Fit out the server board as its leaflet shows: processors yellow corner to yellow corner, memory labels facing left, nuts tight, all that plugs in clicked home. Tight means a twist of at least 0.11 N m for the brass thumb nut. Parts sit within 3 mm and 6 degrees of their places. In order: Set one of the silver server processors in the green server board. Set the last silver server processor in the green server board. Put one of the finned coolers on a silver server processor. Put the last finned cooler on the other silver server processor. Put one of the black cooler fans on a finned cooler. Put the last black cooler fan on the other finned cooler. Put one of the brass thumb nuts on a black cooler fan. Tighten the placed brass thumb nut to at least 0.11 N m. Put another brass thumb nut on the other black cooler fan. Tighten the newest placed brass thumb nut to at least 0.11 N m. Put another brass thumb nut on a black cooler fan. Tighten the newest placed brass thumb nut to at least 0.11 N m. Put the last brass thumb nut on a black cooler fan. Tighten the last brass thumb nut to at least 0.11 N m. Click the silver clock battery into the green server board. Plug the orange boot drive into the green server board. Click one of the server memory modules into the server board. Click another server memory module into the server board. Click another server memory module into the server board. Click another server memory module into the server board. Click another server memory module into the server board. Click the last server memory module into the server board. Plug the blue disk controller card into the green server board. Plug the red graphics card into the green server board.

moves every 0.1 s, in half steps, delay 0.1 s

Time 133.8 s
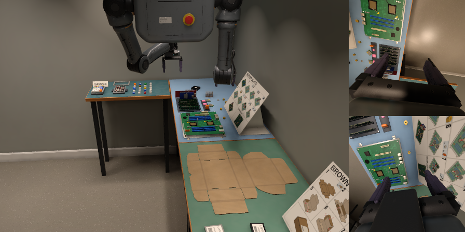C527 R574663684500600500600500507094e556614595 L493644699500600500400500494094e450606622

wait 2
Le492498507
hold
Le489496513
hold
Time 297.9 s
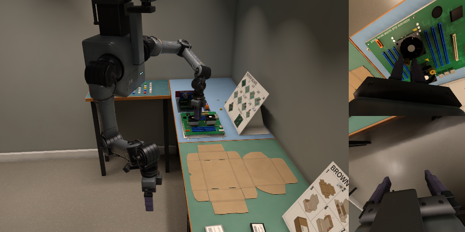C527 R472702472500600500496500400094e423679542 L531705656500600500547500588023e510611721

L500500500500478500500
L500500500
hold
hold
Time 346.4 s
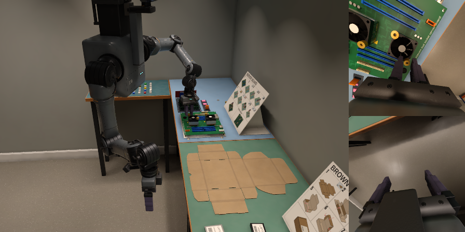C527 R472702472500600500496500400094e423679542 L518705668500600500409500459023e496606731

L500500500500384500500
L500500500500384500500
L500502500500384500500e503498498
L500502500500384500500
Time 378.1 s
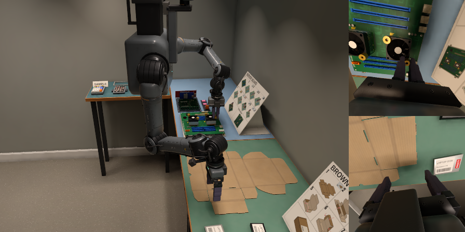C527 R535702484500600500513500401094e475679544 L559705658500600500600500491014e544610724

L500500500499616498500
L500500500500616500500
L500500500500616500500e506492494
L500500500500616500500
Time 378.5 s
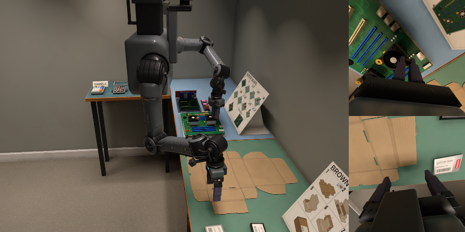C527 R535702484500600500513500401094e475679544 L559705658500600500556500417014e545608724

L500500500500616500500
L500500500500616500500e505488497
L500500500500616500500
L500500500500616500500
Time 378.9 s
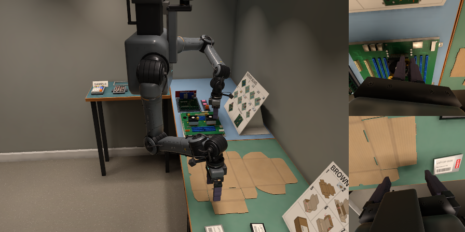C527 R535702484500600500513500401094e475679544 L559705658500600500461500408014e546605723

L500500500500616500500
L500500500500616500500e504488500
L500500500500614500500
L500500500500614500500
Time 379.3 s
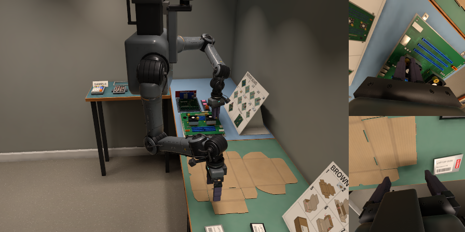C527 R535702484500600500513500401094e475679544 L559705658500600500408500462014e547604722

L500500500500616500500e505488497
L500500500500616500500
L500500500500616500500
L500500500500616500500e506486494
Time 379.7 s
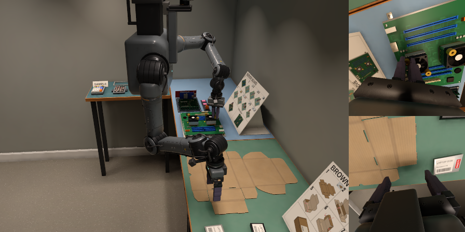C527 R535702484500600500513500401094e475679544 L559705658500600500412500547014e548602722

L500500500500608500510
L500498500500568500509
L500498500500524500500
hold
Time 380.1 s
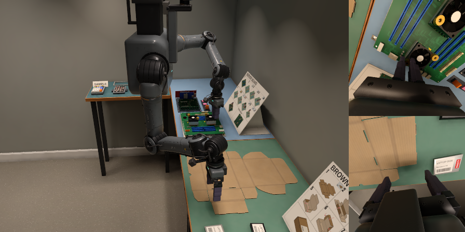C527 R535702484500600500513500401094e474679544 L559705658500600500456500590014e549600721

hold
hold
hold
hold
L500502500500450500500
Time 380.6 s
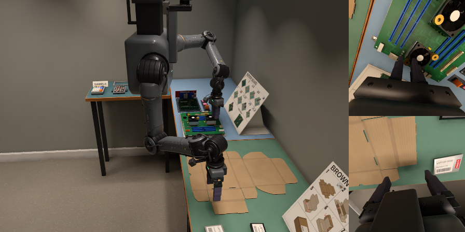C527 R535702484500600500513500401094e474679544 L559705658500600500456500590023e549599721

L500502500500402500500
L500500500500386500500
L500500500500384500500e498506501
L500500500500384500500
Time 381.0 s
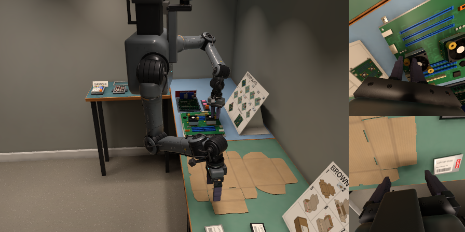C527 R535702484500600500513500401094e474679544 L559705658500600500409500541023e548602722

L500500500500384500500
L500500500500384500500
L500500500500384500500
L500500500500386500500e498504501
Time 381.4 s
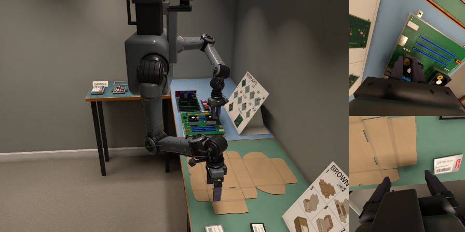C527 R535702484500600500513500401094e475679544 L559705658500600500411500455023e547604722

L500500500500386500500
L502500499500384500500
L500502500500384500500
L500502500500384500500e497508502
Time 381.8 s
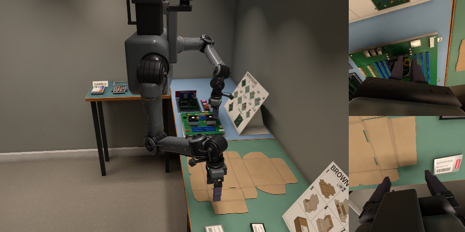C527 R535702484500600500513500401094e475679544 L559705658500600500478500402023e546606723

L500500500500384500500
L500500500500384500500
L498500501500386500500e497506502
L498500501500386500500
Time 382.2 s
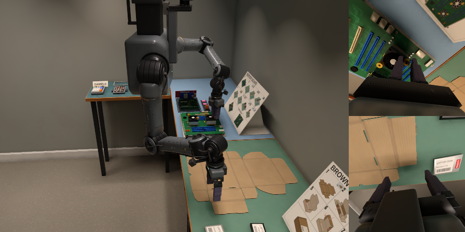C527 R535702484500600500513500401094e475679544 L559705658500600500570500428023e545608724

L502500499500384500500
L502500499500384500500
L500500500500384500500e498504501
L498500501500384500500
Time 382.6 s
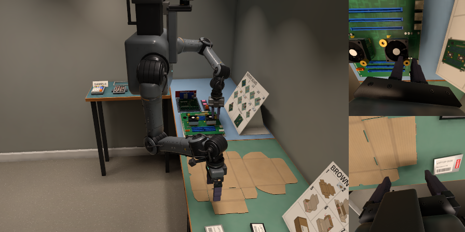C527 R535702484500600500513500401094e475679544 L559705658500600500600500498023e544610724

L500500500500384500500
L500502500500384500500
L500500500500386500500e498504501
L500500500498384501500
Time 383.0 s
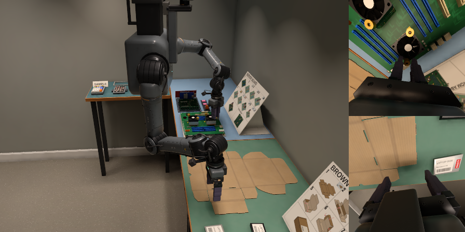C527 R535702484500600500513500401094e475679544 L559705658500600500565499576023e543612724

L500500500498392501486
L498500501500434500500
L500500500500478500500
hold
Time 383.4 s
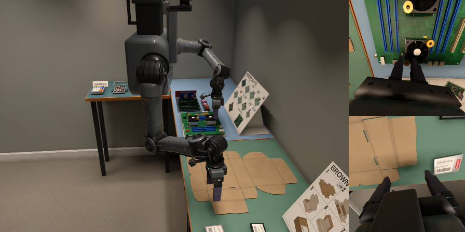C527 R535702484500600500513500401094e475679544 L559705658500600500508500600019e542613725

hold
L500500500
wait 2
L500500500500548500500
L500500500500598500500e507488496
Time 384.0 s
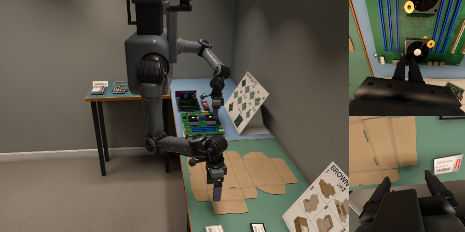C527 R535702484500600500513500401094e475679544 L559705658500600500513500599015e542613725

L500500500500614500500
L500500500500616500504
L500500500500616500500
L500500500500616500500e505492497
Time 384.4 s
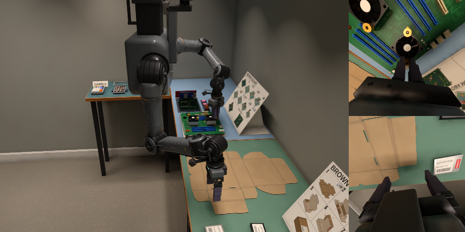C527 R535702484500600500513500401094e475679544 L559705658500600500584500554014e543611724

L500500500500616500500
L500500500500616500500
L500500500500616500500e506486499
L500500500500616500500
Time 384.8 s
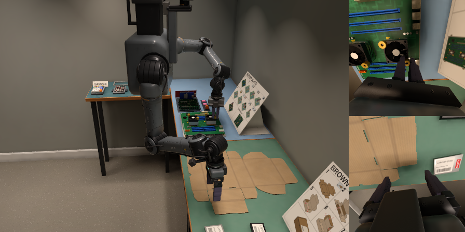C527 R535702484500600500513500401094e475679544 L559705658500600500595500470014e544610724

L500500500499616498500
L500500500499616498500
L500500500500616500500
L500500500500616500500e507486496
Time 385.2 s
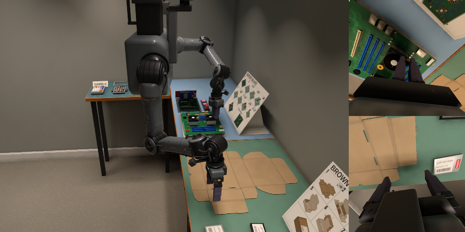C527 R535702484500600500513500401094e475679544 L559705658500600500537500407014e545608724

L500500500500616500500
L500500500500616500500
L500500500500616500500
L500500500500616500500
